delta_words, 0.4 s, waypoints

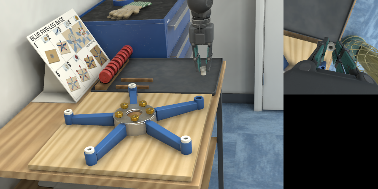R 167 541 1383, 1 100 0, 97 -1 -26, 23. Base. Camera 657, -4 42 91, 99 10 0

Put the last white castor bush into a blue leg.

R left 28 up 7 near 113 tipaway 0 close 23 B500500500
